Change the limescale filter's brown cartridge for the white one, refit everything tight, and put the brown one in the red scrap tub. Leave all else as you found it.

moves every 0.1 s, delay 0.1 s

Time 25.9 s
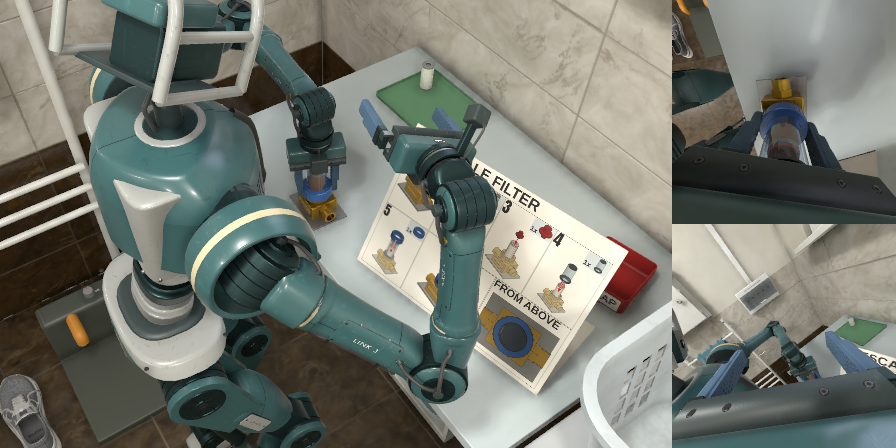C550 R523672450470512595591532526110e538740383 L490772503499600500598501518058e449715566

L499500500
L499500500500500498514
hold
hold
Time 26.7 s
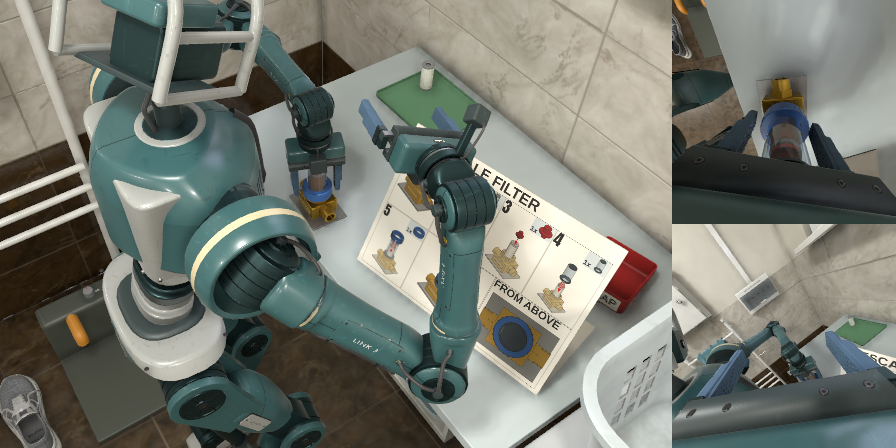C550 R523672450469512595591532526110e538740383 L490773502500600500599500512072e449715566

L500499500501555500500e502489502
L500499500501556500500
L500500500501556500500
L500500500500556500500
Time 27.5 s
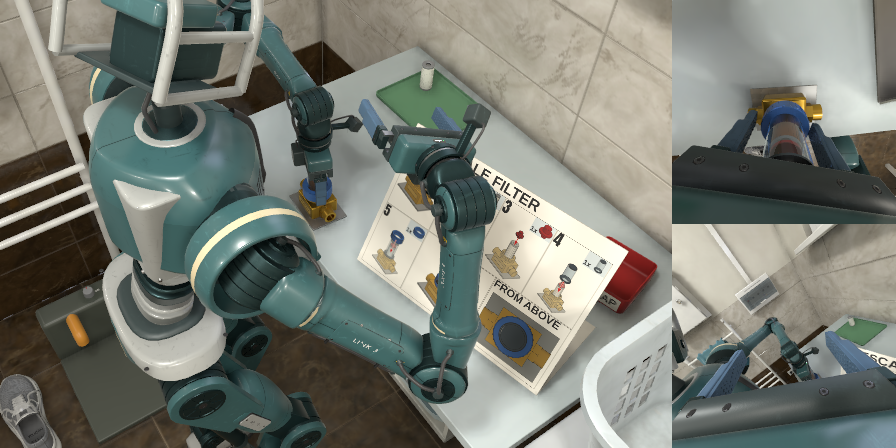C550 R523672450469512595591532526110e538740383 L490772503500600500510500400072e450709567

L500500500501556501500
L500500500501556501500
L500500500500556500500e502490499
L500499500500556500500
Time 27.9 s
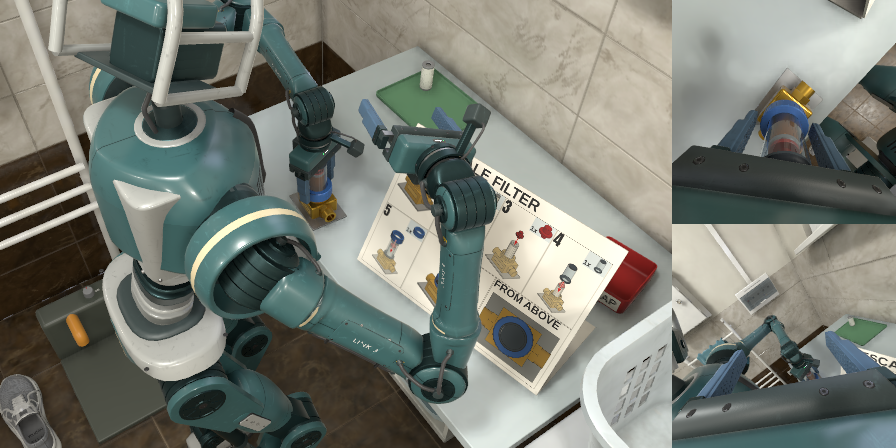C550 R523672450469512595591532526110e538740383 L490772503500600500433500425072e451706567

L500499500501556500500
L500500499501556500500
L500500499501556500500
L500499500500556500500
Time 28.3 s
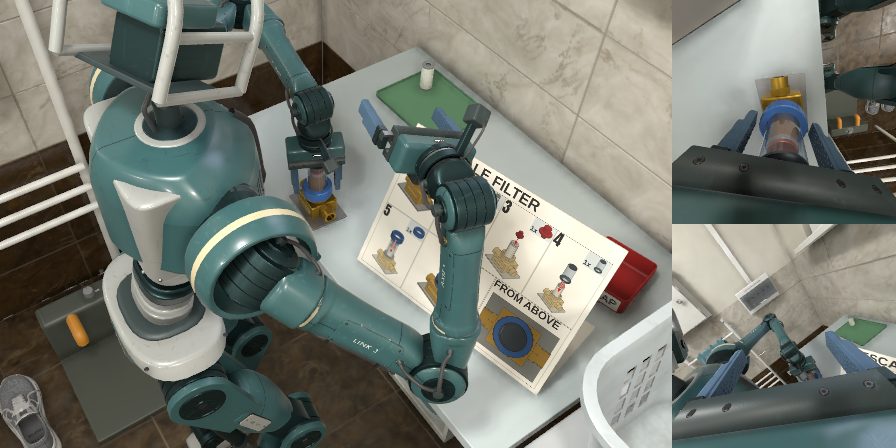C550 R523672450469512595591532526110e538740383 L490772503500600500400500498072e452703567

L500499500500556501500e501492500
L500500500501556500500
L501500500501556500500
L500500500501556500500
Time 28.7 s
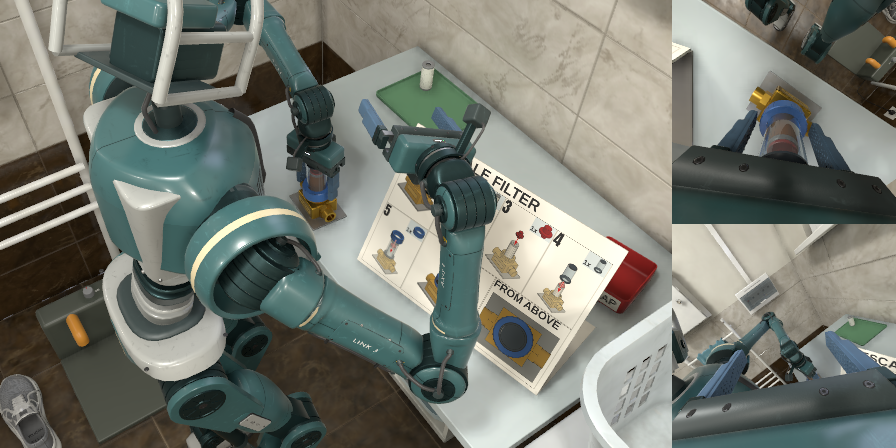C550 R523672450470512595591532526110e538740383 L490772503500600500430500572072e452700567

L500499500501556500500e501492500
L500499500501556500500
L500499500501556500500
L500500500501556501500
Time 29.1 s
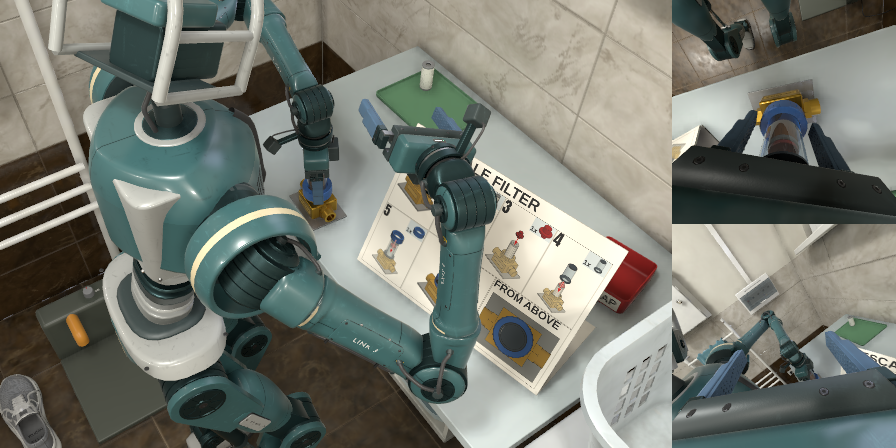C550 R523672450469512595591532526110e538739383 L490771503500600500505500600072e453697566

L500500500501556500500
L500500500501544500500e501492500
L500500500500522500500
hold
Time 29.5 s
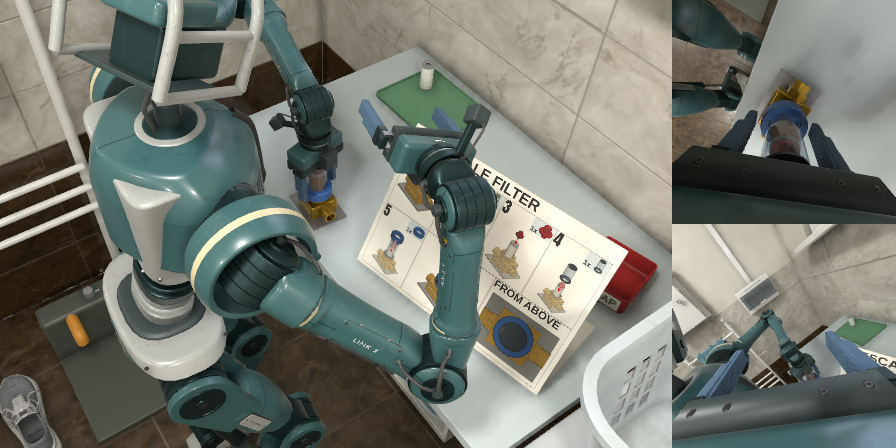C550 R523672450469512595591532526110e538740383 L490771503500600500573500569072e453695566

L500500500500500500500
hold
L500499500500500500477
hold
hold
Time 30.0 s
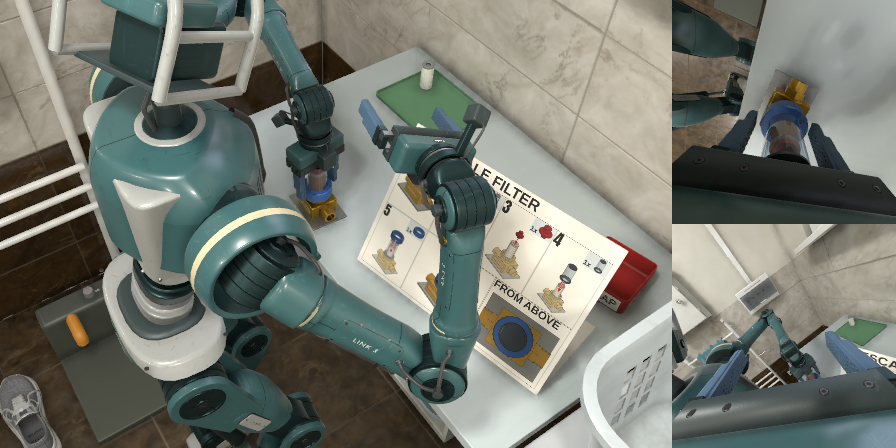C550 R523672450469512595591532526110e538740383 L490771503500600500576500565067e453695566

hold
hold
hold
L500500500500488500500
L500500500500466500500
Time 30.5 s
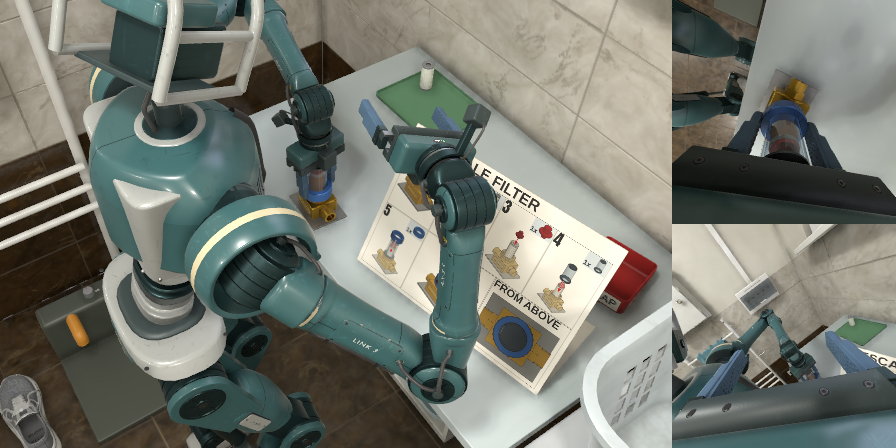C550 R523672450470512595591532526110e538740383 L490771503500600500576500565059e453695566

L500500500499450500500
L500500500499444500500
L500500500499443500500
L500500500499443500500
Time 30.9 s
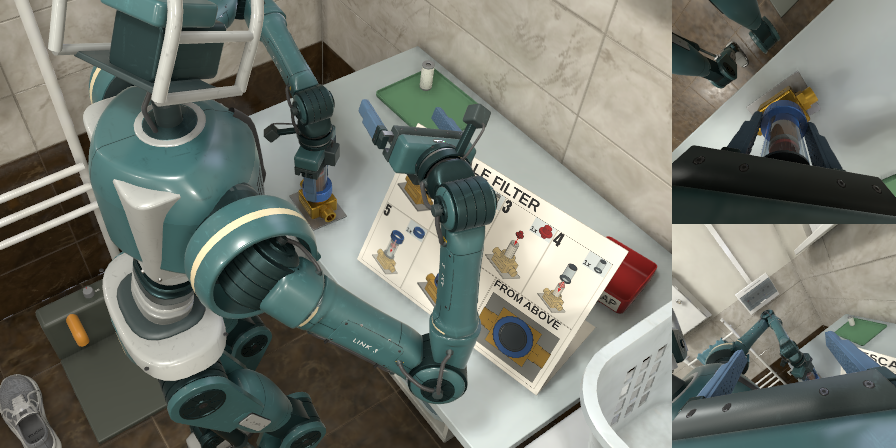C550 R523672450470512595591532526110e538740383 L490771503500600500524500597059e453697566

L500500500498444499500e497504501
L500500500498444499500
L500500500498444499500
L500500500498444499500
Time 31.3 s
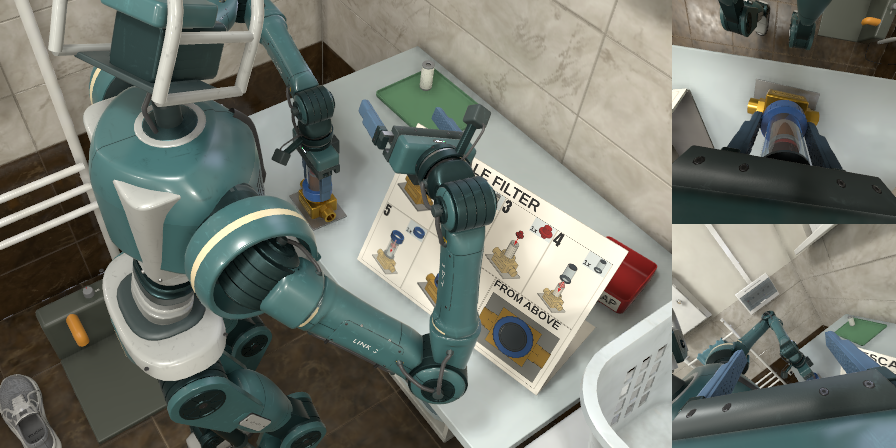C550 R523672450470512595591532526110e538740383 L490771503500600501445499583059e453699566

L500500501498444499500e495503503
L500500501498444498500
L500500501499443498500
L499500500499444498500
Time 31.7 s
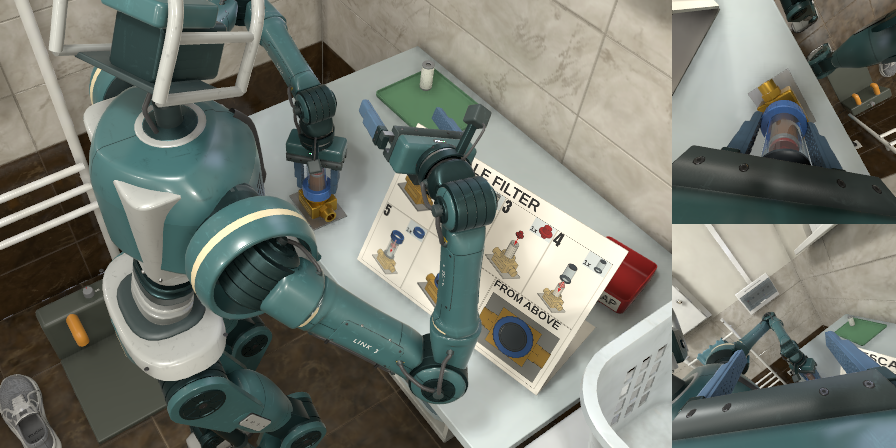C550 R523672450469512595591532526110e538740383 L490771503499600500401499516059e453701566

L499500501500444498500
L499500501500444499500
L499501501500444499500
L499501501500443499500e499503500
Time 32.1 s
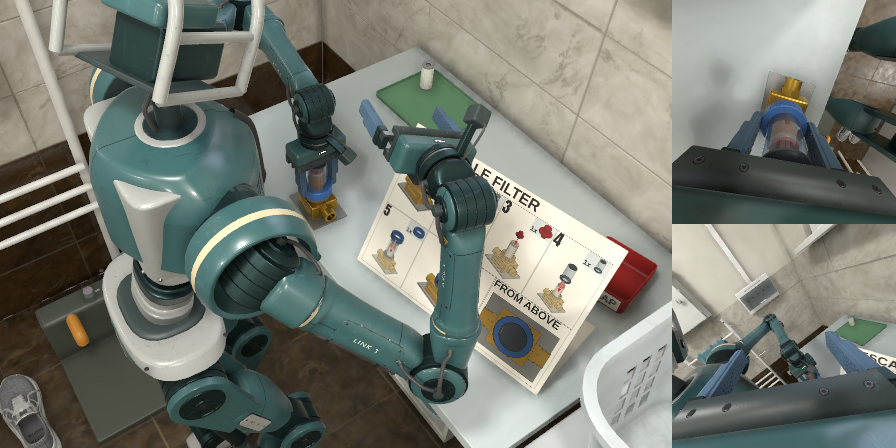C550 R523672450470512595591532526110e538740383 L490771502499600499421499439059e451704567

L499500501500444499500
L499500500500444500500
L499500500500444500500
L498500500500444500500
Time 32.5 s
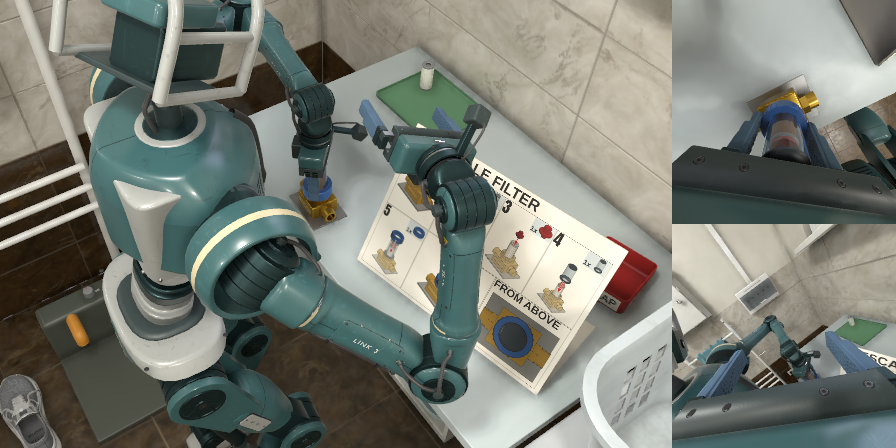C550 R523672450469512595591532526110e538740383 L490771503500600499492499400059e451707567

L498500500500444500500
L498500500499444500500e498506500
L498500500499444500500
L499500500499444500500
